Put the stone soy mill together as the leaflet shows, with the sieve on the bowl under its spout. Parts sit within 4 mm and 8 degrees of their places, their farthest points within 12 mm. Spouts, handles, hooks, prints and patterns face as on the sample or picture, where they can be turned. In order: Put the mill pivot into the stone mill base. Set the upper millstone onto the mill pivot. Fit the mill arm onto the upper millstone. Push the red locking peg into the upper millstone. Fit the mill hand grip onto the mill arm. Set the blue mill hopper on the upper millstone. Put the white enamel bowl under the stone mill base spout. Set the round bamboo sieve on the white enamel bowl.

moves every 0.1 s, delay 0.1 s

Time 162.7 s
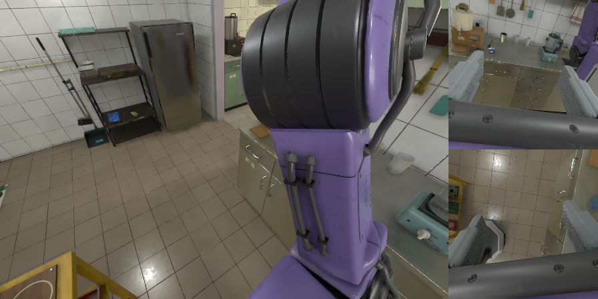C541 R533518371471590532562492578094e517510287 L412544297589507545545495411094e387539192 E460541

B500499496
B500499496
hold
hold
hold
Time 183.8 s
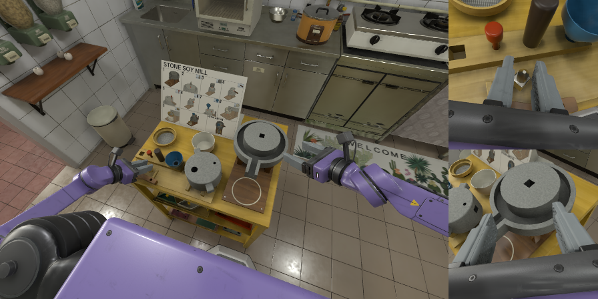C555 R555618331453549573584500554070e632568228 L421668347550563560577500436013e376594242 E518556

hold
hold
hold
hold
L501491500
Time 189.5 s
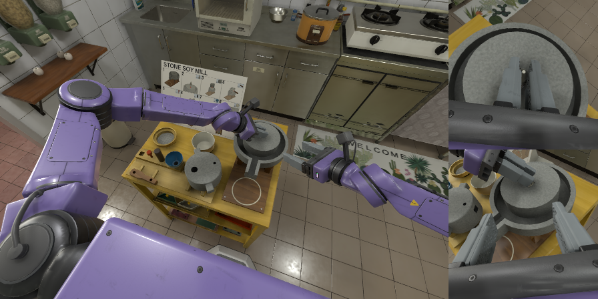C555 R555618330453549573584500554070e632568228 L540637364576562521525502403012e425569328 E518556

hold
hold
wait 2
R492504499 L496492499
R482509497499501499476 L491483498
R464517494499502499500 L483470497500497501500
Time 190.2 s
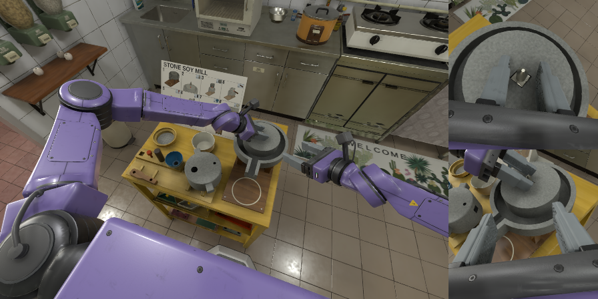C555 R553619330453549573584500554059e632569229 L539636364576562521525502403034e424569328 E518556

R450523491498503499500 L476465495499492502500
R438527488498504499500 L473468495498486503500
R433528484498505499500 L472478495497480504512
R431527480498506499500 L473486496496476504500
R432526476498507499500 L472492497497474504500
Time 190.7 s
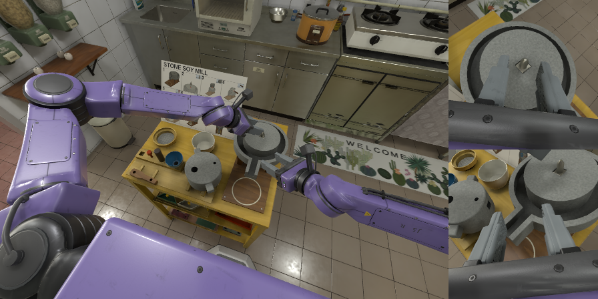C555 R532629326458553574587500550046e627579247 L530626362568566532542501409046e415563325 E518556

R433527472498507499500 L470495498497473504500
R435530470498508499500 L467498497497473504500
R436534470498508499500e440543555 L465501496497473504500
R438537471498508499500e435544548 L463504495496473503500
R440539474498508499500e431544539 L460507494496473503500
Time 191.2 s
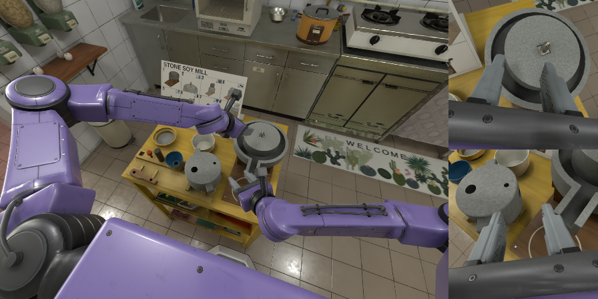C555 R507641316466555576591500541046e608593270 L517625360550570550570500429046e410563322 E518556

R444540476498507499500e431540530 L458509493496473503500
R454536483498506500500 L456512493496473503500
R467530490 L455515492496473502500
R481520496499502500500 L455517492496473502500
L456519493496473502500
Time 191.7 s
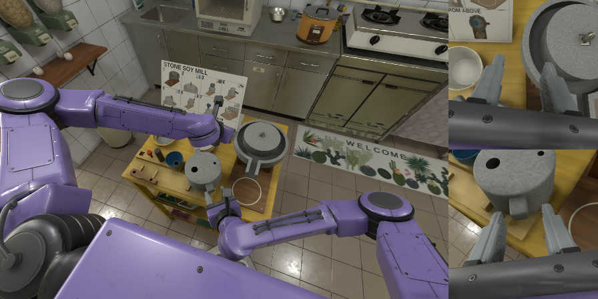C555 R491653310472557577594500534046e590605277 L503629358531574560589499455046e406563320 E518556

L458520494496473502500
L460521494495473502500
L462522495495473501500
L464522495495473501500
L467523497495473501500
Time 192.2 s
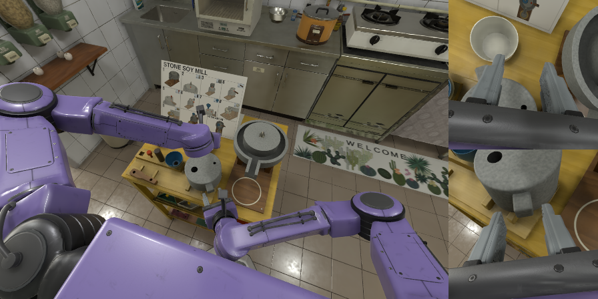C555 R490655309472557577594500534046e586606278 L485637356506578562600499492046e404564319 E518556

R500500500 L470524498494474501500
L473525499494474500500
L475526499494475500500
L480525501495479499500
L485524502496484500500
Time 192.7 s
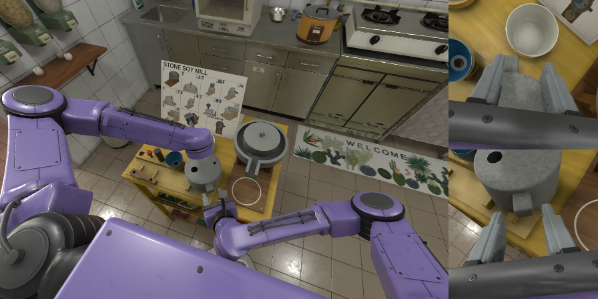C555 R490655310472557577594500534046e586606278 L476646356487582555597500523046e405567320 E518556

L491517502498490500500
L495510501
hold
hold
hold
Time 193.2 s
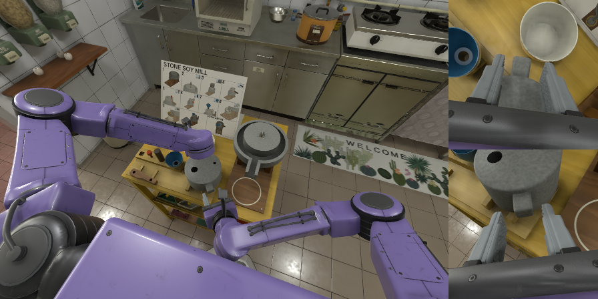C555 R490655310472557577594500534046e586606278 L473651356481584551594500534046e407569321 E518556

R498505504 L499507502
R497510509 L498513505499500500500
R495514514 L497520509
R493516517 L496523511
R493515518 L496522512500500499500e501513500
R494514517 L496520511e501513500
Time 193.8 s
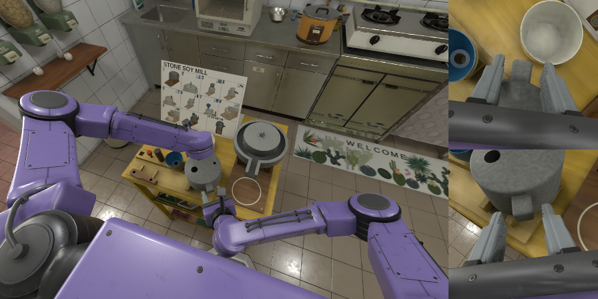C555 R488659314472557577594500534046e584608277 L472657359481584551594501534046e408572322 E518556

R496509512 L497513508
hold
L499503502500500500500
hold
L500500500
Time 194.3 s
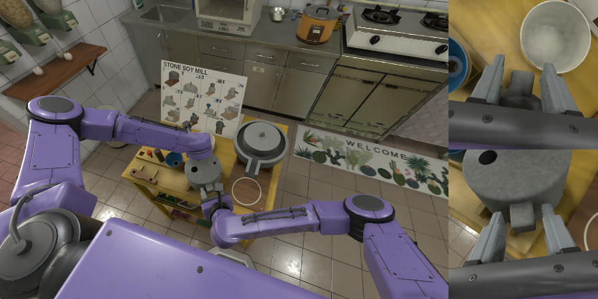C555 R487662317472557577594500534046e583609277 L471661361482584551594500534046e408574322 E518556

R500500500500500500460 L500500500500500500460
R500500500500500500460 L500500500500500500460
R500500500500500500462 L500500500500500500472
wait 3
R500494500 L500494500
R500488500 L500487500
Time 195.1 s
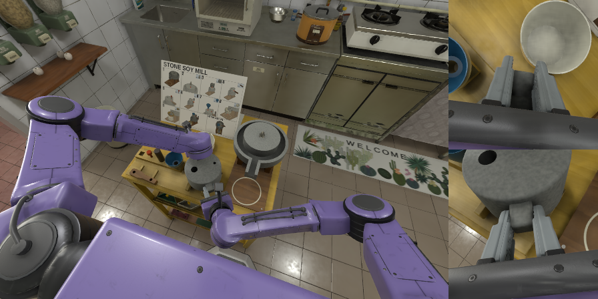C555 R487662317472557577594500534027e583609277 L471661361482584551594500534027e408574322 E518556

R501476500 L501476499
R504463499500499500500 L503462498501499500500
R512453496501497500500 L507452494501497500500
R521446493501494500500 L512442489501493500500
R531443494501491500500 L517440488501491500500
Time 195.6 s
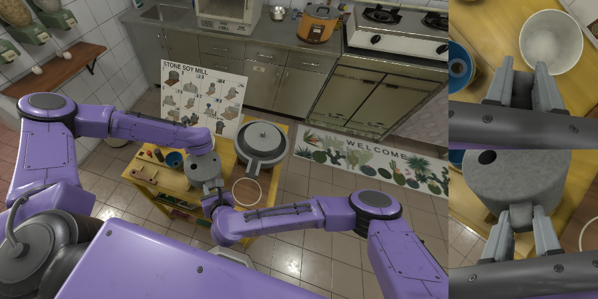C556 R488652317471558576593500536027e589603278 L471652360481585550593500536027e407569320 E518556

R538443496501489500500 L522440489501489500500
R543444500501488500500 L525443491501488500500
R546446504501488500500 L528444494501488500500
R548448508501488500500 L530446499501488499500
R549451513502488500500 L533449503501488499500
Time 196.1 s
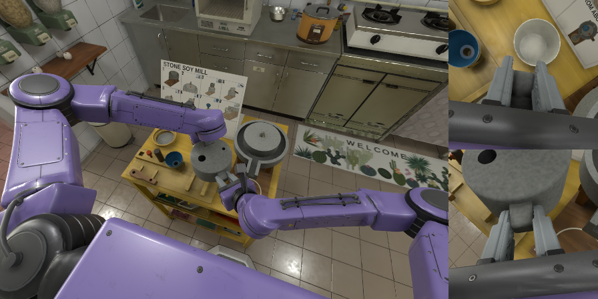C556 R502633317459559570587500550027e610588269 L479632357472584546587501550027e416559323 E518556

R550455519502489500500 L535454509501489499500
R551459525502490501500 L537458515500490499500
R552463530502491501500 L539463521500490500500
R552468534502491501500 L540468525500491500500
R553472536502492501500e516475470 L542473527501491499500e535492502
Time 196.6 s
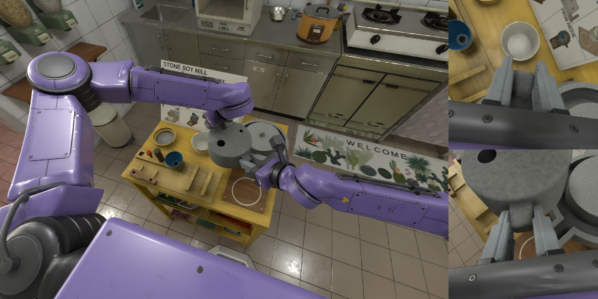C556 R519620325450559563579501562027e622576255 L490618362466584542579501562027e428553326 E518556

R555477537502491500500 L543477528501491499500e553499504
R557482539502491501500 L546483528501490499500e558504502
R559489539502491501500 L547490528501490500500e564508499
R556497535503491501500 L545498524501491500500e561513496
R548505528503493501500 L539506519501492500500e556516494
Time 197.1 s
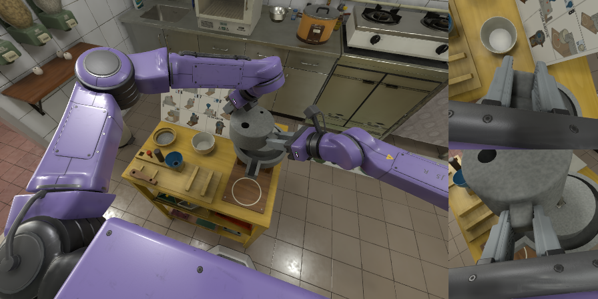C556 R542614341441559555569501572027e627569246 L508612374461584536569501572027e453555327 E518556

R534509518502495501500 L527511512e541516495
R520510509502497500500 L516512505501497500500e525513496
R508506503 L506507501e512509498
L500502498e505503499
Le502500499
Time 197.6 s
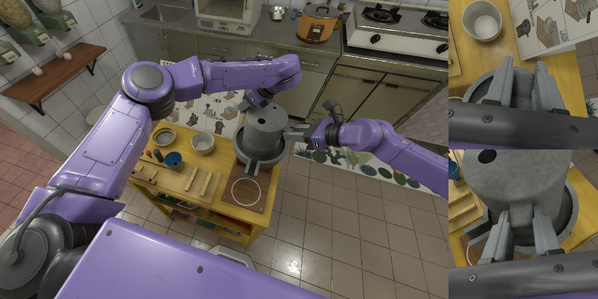C556 R553619348438558552565500576027e627573246 L517617379459584534565500576027e463560325 E518556

hold
hold
R501495496502500501500
hold
hold
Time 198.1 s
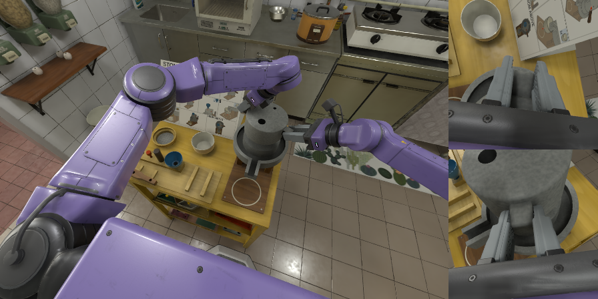C556 R553619348438559552564500576027e627573246 L517617379459584534564500576027e463559326 E518556

hold
R500499497 L499500497
R501505497 L500506497
R501511497 L500512497
R500514497 L500515497
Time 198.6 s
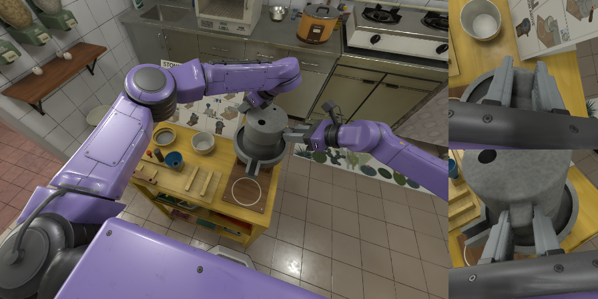C556 R553621349438558552564500577027e627574246 L518620379459584534564500577027e464561326 E518556

R500514497 L499515497
R500513497 L499514497
R499510497 L499511498
R499507498 L499507499
hold
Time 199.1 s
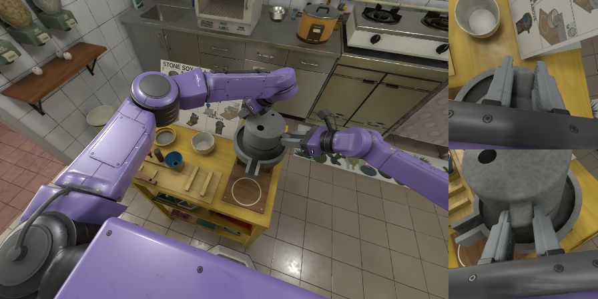C556 R553628349438558552564500576027e626577247 L518627379459584534564500576027e464565326 E518556

L498502498501500500523
R500498497
hold
R500498498 L500502499
hold
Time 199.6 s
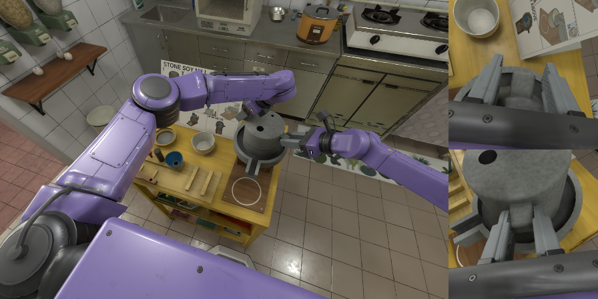C556 R554628349438558553565500576027e626578248 L518627380459584535564500577050e465566327 E518556

L500500499
hold
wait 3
L499498498
hold
hold
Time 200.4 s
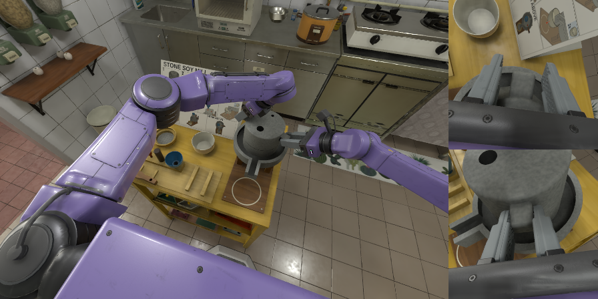C556 R554628350438558553565500576027e626578248 L517628380459584535564500576050e465566327 E518556

hold
hold
L504491496
R500498498501501500500 L507481493
R497498495501506500500 L511464488
R495498492501511500500 L511450486500499500500
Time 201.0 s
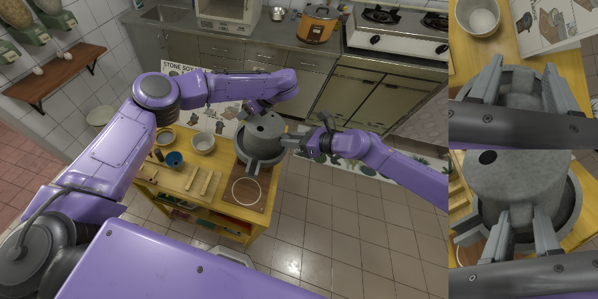C556 R554628349438558553565500576027e626578248 L519625379459584535565500576050e465565327 E518556

R492499490500517500500e503483495 L502441487
R489499488500519500500 L490439491500498501500
R486499488500522500500 L474441493500497501500
R483502490500524500500 L461443493500495501500
R483498490500526500500 L449451488499494500500
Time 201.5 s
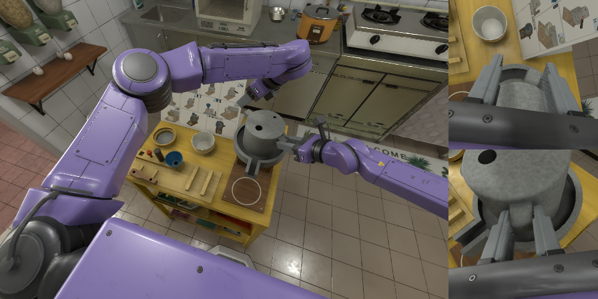C555 R550628346452558565580500560027e627573247 L517603375458584534563500578050e463552325 E518556

R482498491501527500500 L439461484499493499500
R482497492501527500500 L432477480499493499500
R480496493501527500500e483522526 L427491477499493499500
R480496495502527500500e478519533 L427504474499493499500
R480496496502527500500e473514539 L428515472499493499500
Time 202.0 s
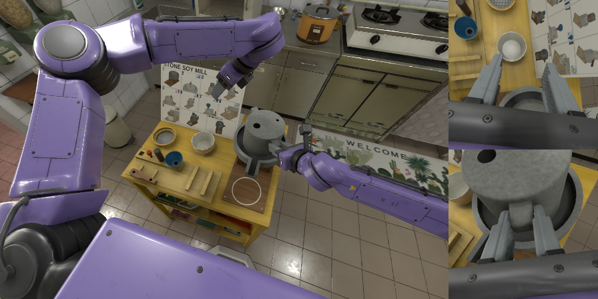C556 R543629343480559578597500525027e623583253 L491592368456585530556499583050e436541323 E518556

R480496497502527500500e468508544 L429523472499493499500
R480496498501527500500e463501548 L431529472499494500500
R480497499501528500500 L433533473499494500500
R480497501500528500500 L435537473499494501500
R482497501501526500500 L437540474499495501500
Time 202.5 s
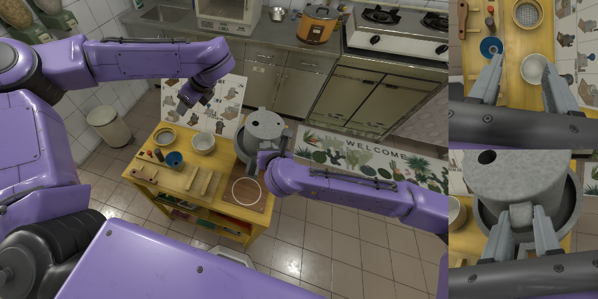C556 R536628342508558581599500490027e610585271 L465602358455585526549499587050e410547318 E518556

R484500503501523500500 L438543474500495502500
R488497501501518500500 L440546475500496502500
R492497500501512500523 L443548475501496503500
R497500499 L445550476501497503500
L447551476501497504500
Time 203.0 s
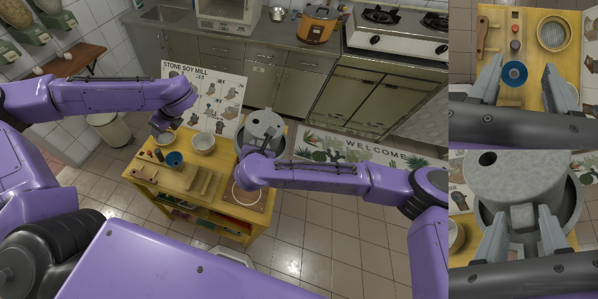C556 R531628343526558578595500469050e598582280 L444618350452584524545500589050e395556310 E518556

L448552477501497504500
R500502500 L449554479502497505500
L450555480502498505500
L451557480502498505500
L454557481502499505500
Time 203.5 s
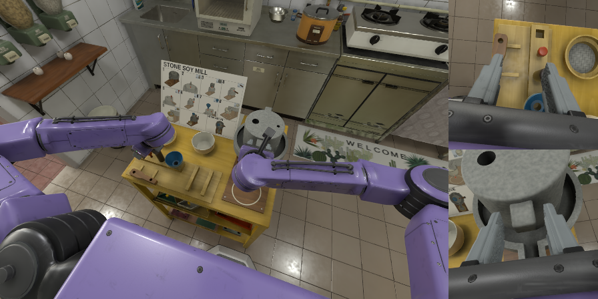C555 R531629343527557578594500467050e597582281 L422640342446580524541500591050e380570294 E518556

L457558482503499505500
L465553486502500505500
L475545492
L485531497501500502500
L493518499
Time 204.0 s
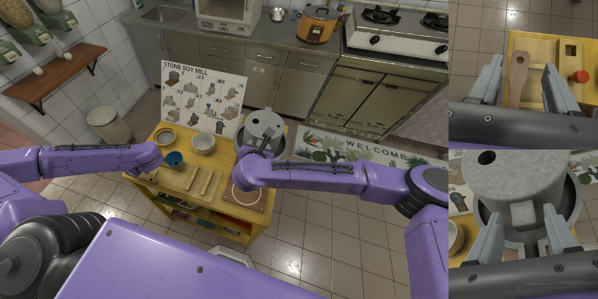C555 R531629343527557577594500467050e597582281 L409660338441577526541500591050e378575290 E518556

hold
hold
hold
hold
hold
hold
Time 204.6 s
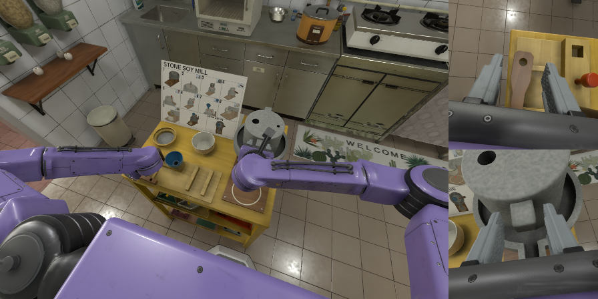C555 R531629343527557577594500467050e597582281 L409662337441576526540500591050e378575290 E518556

hold
L501500501
hold
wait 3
L499501500
L496508502
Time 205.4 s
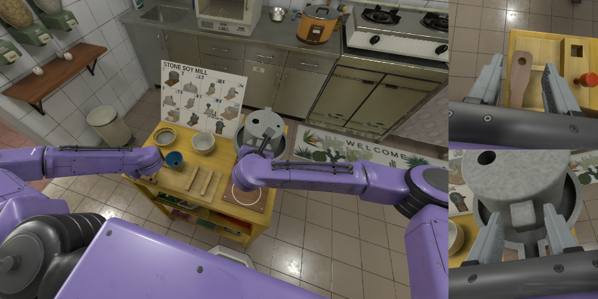C555 R531629343527557577594500467050e597582281 L409662338441576526540500591050e378575291 E518556

L493516503500500499500
L490524505
L489527505
L490525505
L491521503
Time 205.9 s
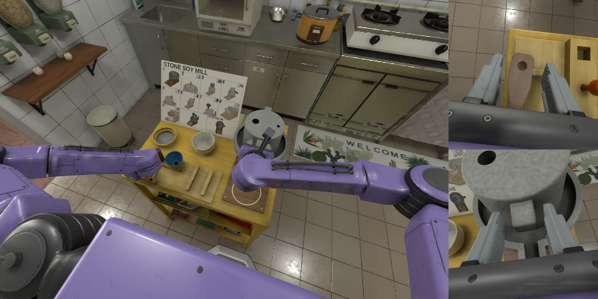C555 R531629343527557577594500467050e597582281 L406670339441577526540500591050e380575294 E518556

L495514502
L497508501
hold
hold
hold
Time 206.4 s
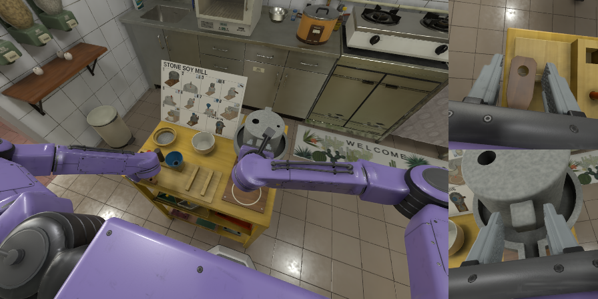C555 R531629343527557577594500467050e597582281 L404673340442577526541500591050e381575296 E518556

L500500499500500500460
L500500499500500500460
L500500500500500500465
L500500500
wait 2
R498494494 L500491500
R496487486500499500500 L502480501
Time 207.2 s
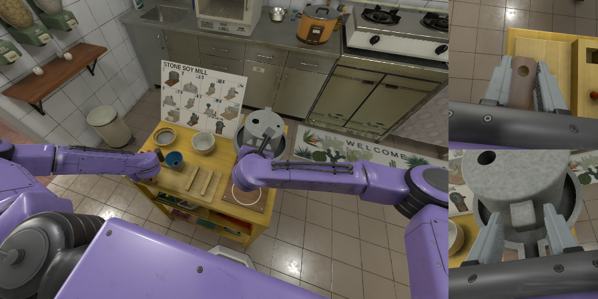C555 R531629343527557577594500467050e597582281 L404673340442577526541500591030e381575296 E518556

R494474476501497500500 L510464503500503500500
R496464470502493499520 L520452507500507499500
R504460477503487499500 L536447511499513499500
R513463488504482499500 L548447515499518499500
R522470499504477499500 L559450517499522500500
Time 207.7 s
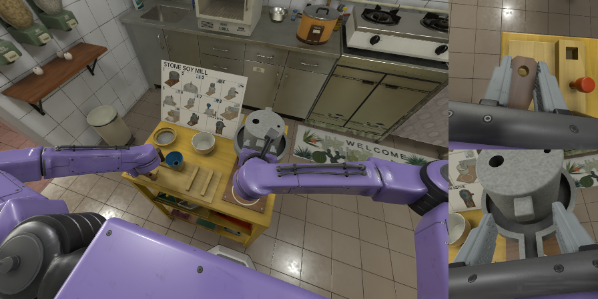C555 R530619336522556580596500473070e600576280 L409661342444578529546500589030e378575289 E518556

R528476506503475499500 L564453517499524500500
R530481510502474499500 L567456516499526499500
R531485511501474499500 L567458515499527499500
R531488511500473499500 L567461513499527499500
R532490512499473500500 L567464512499527499500
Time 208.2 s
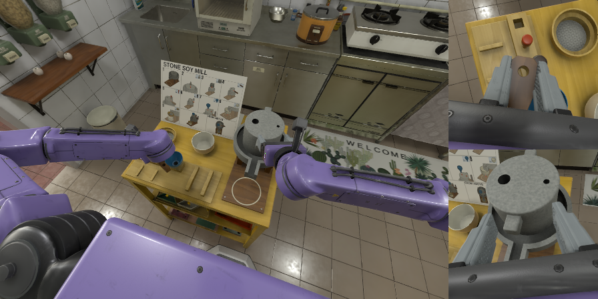C555 R540610338494554584600499507070e622578257 L434642348458579545573500568030e384567301 E518556

R533492512499473500500 L568466511499527499500
R535494511499473501500 L569469510499527499500e527480527
R538494506500473502500 L568471509499527499500
R541493500502474503500 L567473507499527499500
R544492490506476505500 L564476506499526499500
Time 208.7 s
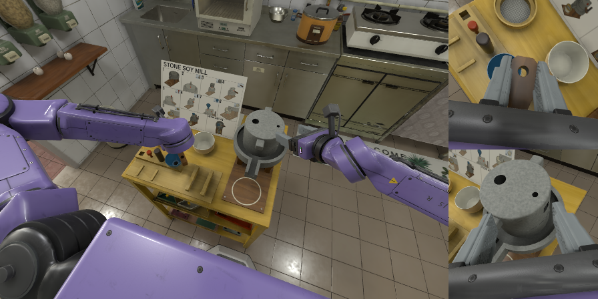C555 R553608341466556576591499542070e630575237 L460629352476580556592501539030e396558311 E518556

R547491480509479507500e508502441 L561478505499525500500
R546492470512484509500 L559480504499525500500
R543492461513489510500 L558481503499524500500
R537494458513494510500 L558482502499525499500
R528495462512497509500 L559483501499525499500
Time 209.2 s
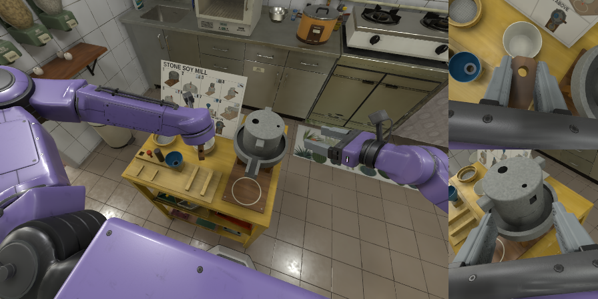C555 R570605332444543571578501562070e632575213 L483621354495580559600502507030e406553318 E518556

R518497471509499507500 L561483501499526499500
R510498483 L563484501500527499500
R504499492 L564485501500527499500
R501500497501500501500 L564486500500527499500
L563487499499527500500
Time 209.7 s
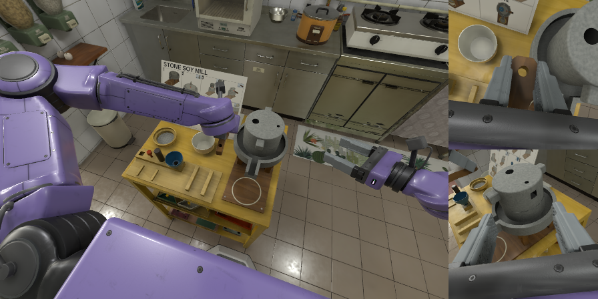C555 R576604323440532574578500563070e631573202 L507615354515581557596501473030e418551323 E518556

L563488498499528500500
L562489497499528500500
L561490497499528499500
L560491497500527499500
L559491497500527499500
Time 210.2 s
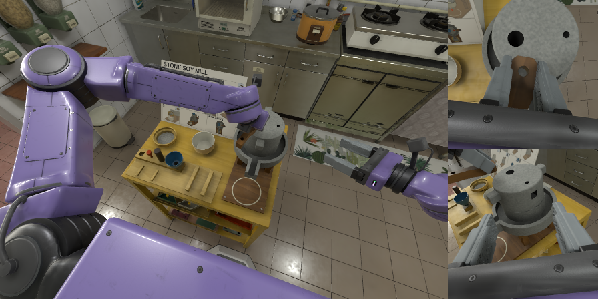C555 R576604323440531574578500563070e631573202 L530611353533582547581501441030e431551327 E518556

L558493496500527500500
L557494496499527500500
L555496496499527500500
L554497496499527500500
L552499495500527500500
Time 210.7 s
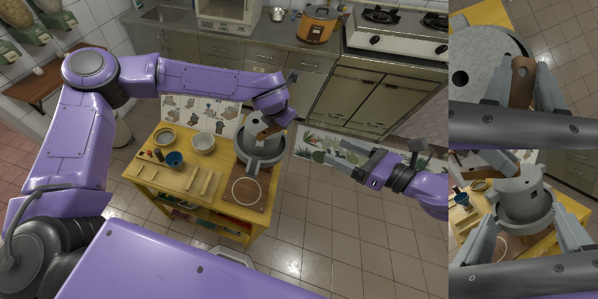C555 R576604323440531574578500563070e631573202 L552608351547582531555501416030e445554329 E518556

L550501495500527500500
L548504494500527500500
L545507494499527500500
L542511494499527500500
L539514494499527500500
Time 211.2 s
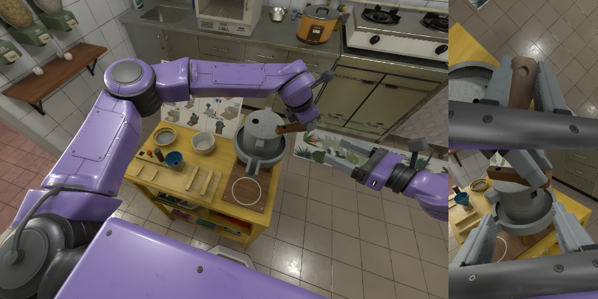C555 R576604323440531574578500563070e631573202 L571609349554583512522500402030e460561328 E518556

L534519493500527501500
L529525493500527501500
L522534492500526501500
L513543494500525501500
L506546499500521501500
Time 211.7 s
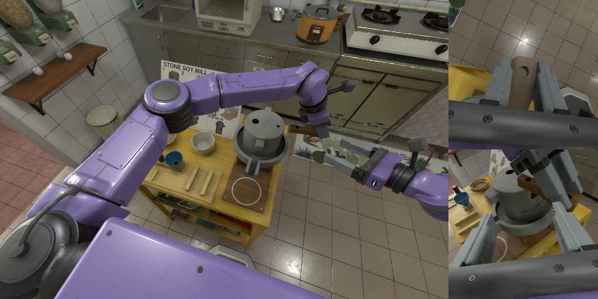C555 R576604323440531574578500563070e631573202 L583616347554584494490499400030e473568324 E518556

L500540507500515501500
L498528511
L498516510
hold
hold
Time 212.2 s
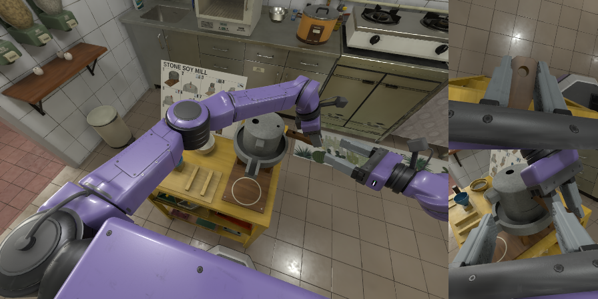C555 R576604323440531574578500563070e631573202 L584630348551584483471499404030e481577320 E518556

hold
hold
L497501501501501501500
L494503501
L491503502501501502500
L490503502
